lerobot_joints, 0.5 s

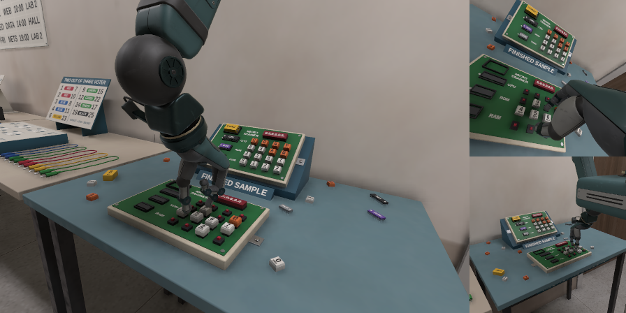R joints 6 69 140 -61 14, 350 -6 70, -6 15 -99, 95 -29 -11, 17, tips 15 24 124, 15 70 125, 6 43 73. Torso joints 842. Base. Camera 63 -249 272, 82 50 -29, 53 -85 5
{"j1.pos": 5.6, "j2.pos": 68.7, "j3.pos": 140.2, "j4.pos": -60.5, "j5.pos": 14.0, "grip.pos": 18, "thumb_x.pos": 15.0, "thumb_y.pos": 24.2, "thumb_z.pos": 124.1, "index_x.pos": 15.2, "index_y.pos": 69.9, "index_z.pos": 125.5, "middle_x.pos": 5.9, "middle_y.pos": 43.4, "middle_z.pos": 72.7, "t1.pos": 842.0, "forward.pos": 0.0, "left.pos": 0.0, "turn_left.pos": 0.0}

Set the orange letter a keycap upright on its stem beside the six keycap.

{"j1.pos": -13.8, "j2.pos": 64.8, "j3.pos": 126.9, "j4.pos": -45.3, "j5.pos": 11.6, "grip.pos": 16, "thumb_x.pos": 14.9, "thumb_y.pos": 25.3, "thumb_z.pos": 124.1, "index_x.pos": 15.1, "index_y.pos": 67.6, "index_z.pos": 125.5, "middle_x.pos": 5.9, "middle_y.pos": 43.5, "middle_z.pos": 74.0, "t1.pos": 842.2, "forward.pos": 0.1, "left.pos": 0.0, "turn_left.pos": 0.0}
